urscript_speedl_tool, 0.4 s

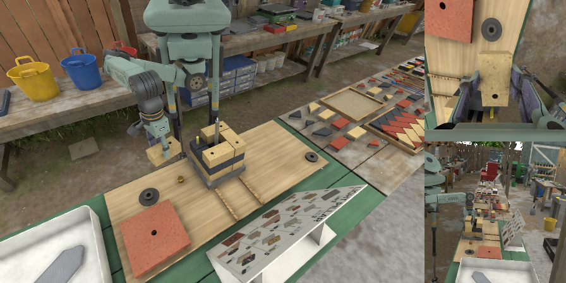R -175 510 476, -1 100 -1, -69 0 73, 54. Base. Camera 715, 1 70 71, 100 -1 0

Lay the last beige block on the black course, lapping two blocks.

speedl(in_tool([-0.182, -0.071, -0.058, 0.00, 0.01, -1.82]), a=5)
rq_move(162)
set_base([0.000, 0.000, 0.000])
